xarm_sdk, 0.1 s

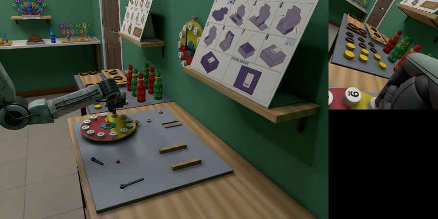R 577 -147 68, 22 18 -96, 87 42 28, 0, tips 27 53 97, 23 57 149, 8 52 90, -14 48 79. Base. Camera -303 -932 610, 79 45 -42, 51 -86 2
arm.set_servo_cartesian([576.9, -147.2, 67.7, 163.8, -3.8, 116.7])
arm.set_gripper_position(0)
arm.move_thumb(27.1, 53.2, 96.8)
arm.move_index(23.3, 56.8, 148.7)
arm.move_middle(7.6, 52.5, 89.6)
arm.move_ring(-13.6, 48.0, 79.4)
base.move(0.0, 0.0, 0.0)

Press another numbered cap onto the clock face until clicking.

arm.set_servo_cartesian([576.2, -148.2, 45.6, 165.0, -3.9, 116.6])
arm.move_thumb(27.5, 53.5, 96.7)
arm.move_index(23.3, 57.8, 148.7)
arm.move_middle(7.5, 52.4, 90.1)
arm.move_ring(-13.6, 48.0, 79.3)
